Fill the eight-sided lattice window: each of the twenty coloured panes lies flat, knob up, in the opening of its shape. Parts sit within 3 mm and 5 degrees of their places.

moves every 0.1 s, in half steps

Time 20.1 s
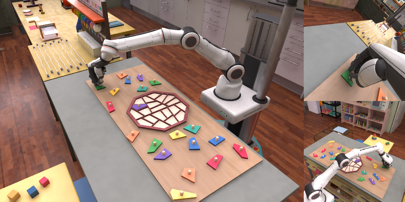C537 R418693546501600500424500565003t521555676i534580678m509578678r486557592l469556583e548622543

Rr500500496
R502496500r500501497l501501497
R502488500m500498499r500501497
R502478500r500501498
R504464499
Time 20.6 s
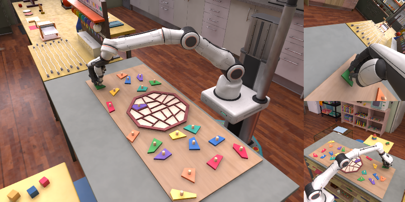C537 R418692546501600500424500565002t521555677i534579678m509578678r486558587l470557579e548622543

R507454497500498500500
R514450492500490500500
R521454484500480500500
R538466473500466500500
R552480463500452500500
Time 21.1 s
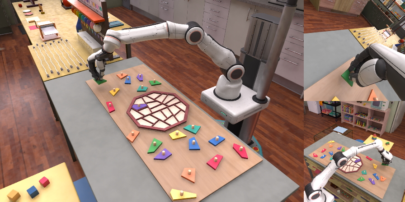C537 R422680542501600501415500553002t521555677i534579678m509578678r486558587l470557579e555613543

R564490453500440500500
R571496446500432500500
R571498446498432502500
R569498450496436501500
R564498453496440499500
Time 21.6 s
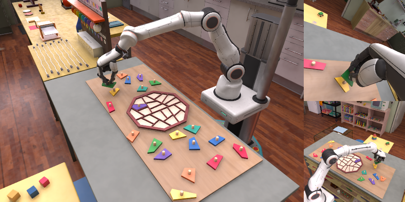C537 R440679529499600502400499496002t521555677i534579678m509578678r486558587l470557579e574598547

R564498453498440498500
R564498453498440498500
R566500452496438499500
R566500452496438499500
R569498448496434497500
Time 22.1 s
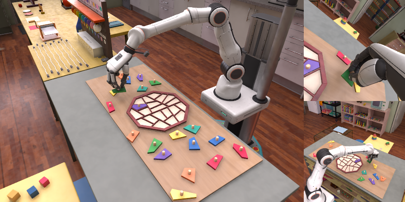C537 R457679516498600502418499443002t521555677i534579678m509578678r486558587l470557579e583594549

R574498443497428495500
R576500441497426495500
R576500441496426497500
R578500442496426497500
R578498442499426496500
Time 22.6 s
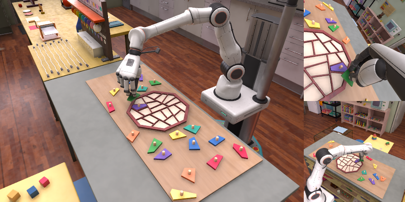C537 R477679500497600500472499404002t521555677i534579678m509578678r486558587l470557579e583594547

R579500440499424494500
R579500440499424494500
R576500441499426496500
R576500441499428496500
R571502446501434494500
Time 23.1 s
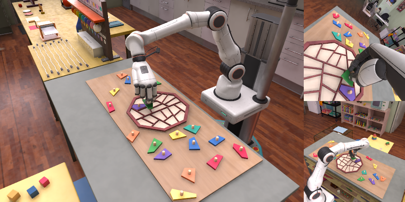C537 R497679484497600499540500408002t521555677i534579678m509578678r486558587l470557579e578597541

R562506453501440494500
R548512464501454496500
R533520476501470496500
R519524487501484496500
R509526496499492496500
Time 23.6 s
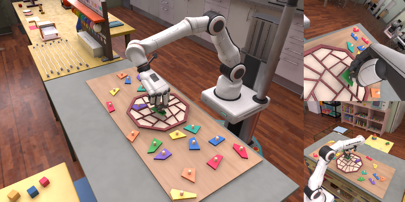C537 R508683475499600499571500430002t521555677i534579678m509578678r486558587l470557579e575600534

R504522501
R502516502
hold
R502500500
R502498500
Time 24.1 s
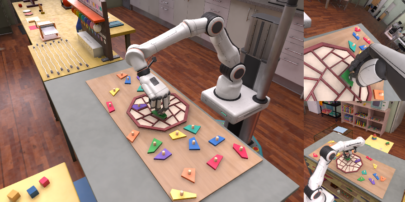C537 R509687475501600499572499430002t521555677i534579678m509578678r486558587l470557579e574601534

hold
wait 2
R500500502500498500500
R499500504
R499504504500496500500
R502506502
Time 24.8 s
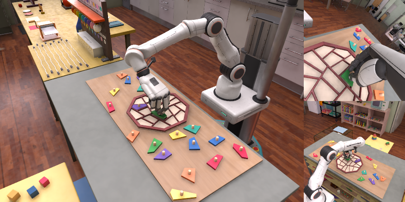C537 R508688475501600499573499432002t521555677i534579678m509578678r486558587l470557579e573601533

R502510502
R502512502
R500512502
R500508500
hold
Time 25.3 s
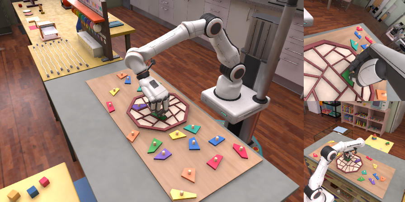C537 R508691475501600499573499432002t521555677i534579678m509578678r486558587l470557579e572602533

hold
hold
R502500502t501502500i500499500m500499500
Rt500499500i500499500m500499500
Ri500501500m500501500
Rt500498500i500502500m500502500
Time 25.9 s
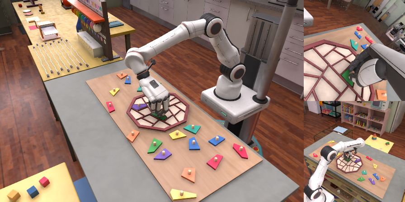C537 R508691475501600499573499432004t521554677i534580678m509579678r486558587l470557579e572602533

Rt500497500i500503500m500503500
R502496502t500496500i500503500m500503500
R502490500t500489500i500508500m500510500r500500503l500499502
R502480500t500490500
R503468496500502500500t500494500i499505500m500506500r500499504l500499502
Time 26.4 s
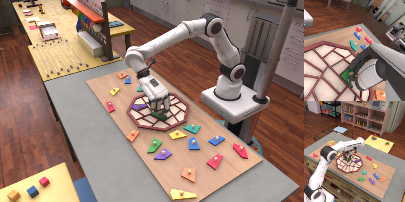C537 R508689475501600499573499432022t521545677i534588678m509588678r486558589l470556580e572602533

R504460489500504500500r500500503l500500502
R506460471500510500500r500500503l500500502
R510466449500518500500r500500503l500500503
R515476421500528500500
R519486400500536502500
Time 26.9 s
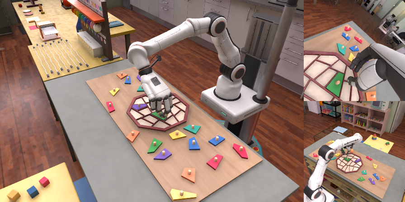C537 R510680461501600500561499420025t521543677i533589678m509589678r486557594l469556584e576600531

R522494384500542502500l501500501
R525498370498546502500
R523498366497548504500
R523498368495548503500
R525498370495548503500
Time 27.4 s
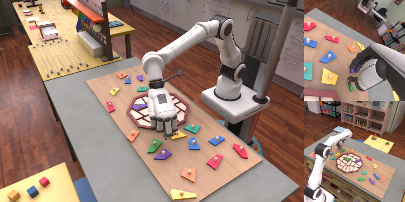C537 R516680426501600502521502402025t521543677i533589678m509589678r486557594l470556585e581600523

R525498370495548503500
R523496368495548505500
R523498366495548505500
R523500370495546503500
R524506372495546503500
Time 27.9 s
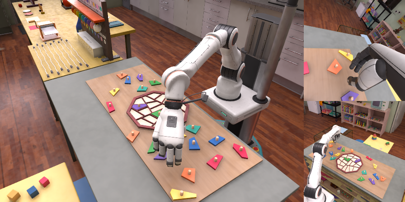C537 R522681391502600502477502403025t521543677i533589678m509589678r486557594l470556585e584606508

R523512380495542503500
R521516392497538504500
R515520413497530504500
R512522437497522504500
R505516464497514504500
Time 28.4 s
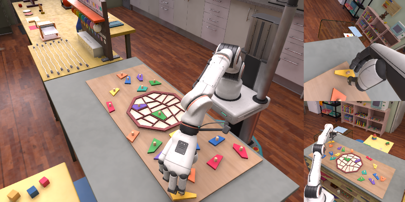C537 R526686367501600502450502413025t521543677i533589678m509589678r486557594l470556585e585622490

R503510484497508504500
R501504496
hold
hold
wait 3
R499498504
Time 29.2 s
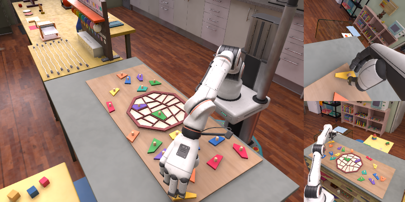C537 R526687365500600501449500414025t521543677i533589678m509589678r486557594l470556585e586623488

R499498506
hold
hold
hold
R502508502t500505500i500495500m500495500
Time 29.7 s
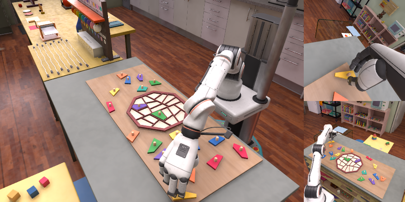C537 R526687366499600501449500414024t521544677i533589678m509589678r486557594l470556585e586623489

R502518500
R502524500t500505500i500495500m500495500
R500520502498500500500t500504500i500494500m500495500
R500512502t500504500m500495500
R500504502t500504500i500494500m500495500
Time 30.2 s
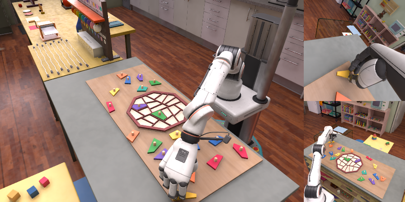C537 R526693365500600500449500414009t521551677i533581678m509581678r486557594l470556585e586623488

Rt500504500i500494500m500495500
Rt500505500i500494500m500495500
Rt500501499i500498499m500499499
Rt500504498i499498498m500499498r500500498l500500498
Rr500500496l500500496
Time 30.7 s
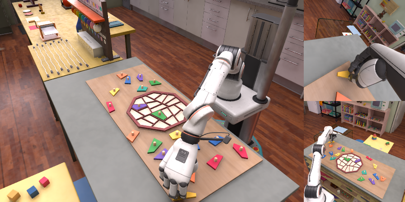C537 R526693365500600500449500414003t521553676i534577678m509578677r486557593l470556584e586623488

Rr500500496
Rr500500496l500501496
hold
R501488504m500498500r499501497
R501476504
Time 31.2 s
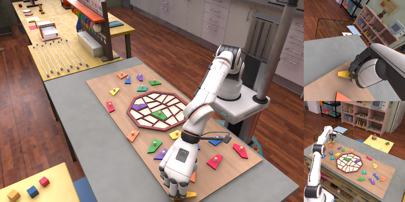C537 R526692365500600500449500414003t521553676i534577678m509578678r486557587l469557579e586623488

R501462504
R500456508500502500500
R500454520500508500500
R499456538500514500500
R500464565500526500500
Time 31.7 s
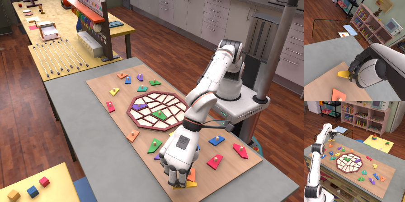C537 R526681371500600500442500419003t521553676i534577678m509578678r486558587l469557579e588618492

R499478589500536500500
R499490612502546500500
R496496626502552500500
R497498634502554500500
R498498636504556499500
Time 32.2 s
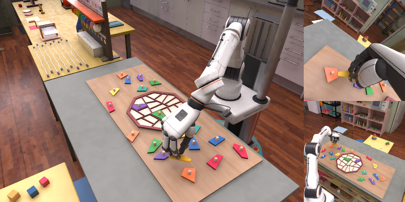C537 R525680403500600498412499453003t521553676i534577678m509578678r486558587l469557579e598598512

R498498638504558499500
R497500636506556499500
R497500636506556499500t502503500i500498500m500498499r500501499l501500499
R497500636506556499500
R498498638504558499500
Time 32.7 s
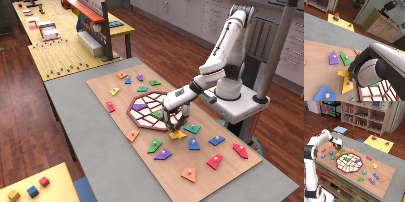C537 R524680439500600498400500504003t522553677i534577678m509578678r486558586l470557578e606590529

R498498638504556499500
R496500638506556499500
R497500636506556499500
R497500636504558499500
R497500636504558499500
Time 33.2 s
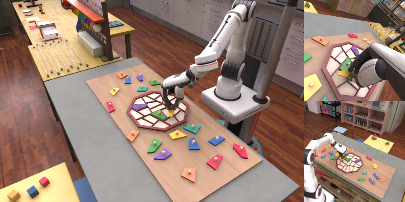C537 R524679475499600498416501554003t522553677i534577679m509578678r486558586l470557578e612587542

R497500636505558497500
R498500630505554497500
R498504620504550499500
R497508603504542499500
R498514575504532499500t500504499
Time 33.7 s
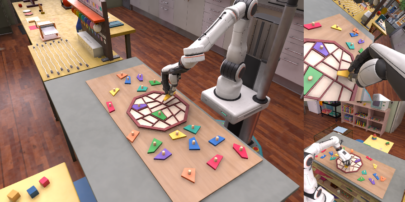C537 R523681506500600498447502585003t522553677i534578679m509578678r486558586l470557578e616586550

R499520549504522499500
R499526524
R500526510502504498500
R501520504
R500514502
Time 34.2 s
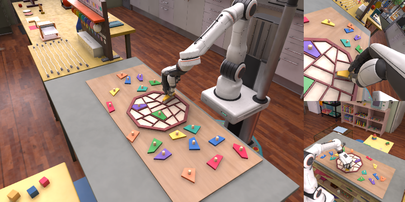C537 R523687511501600500454501589003t522553677i534578679m509578678r486558586l470557578e615586549

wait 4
R500500500
hold
hold
hold
R500502500500498500500
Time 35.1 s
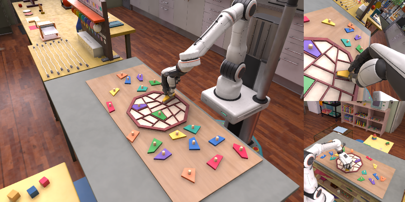C537 R523687511501600500453501589003t522553677i534578679m509578678r486558586l470557578e614586548

R500506500
R502512500500498500500
R502514500
R500514502
R500510502
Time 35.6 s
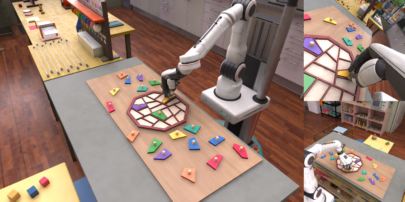C537 R523691511501600500452500588003t522553677i534578679m509578678r486558586l470557578e613586547

hold
hold
hold
R500500500t500502500i500499500m500499500
R500502500t501500500i500499500m500499500
Rt500499500i500501500m500501500
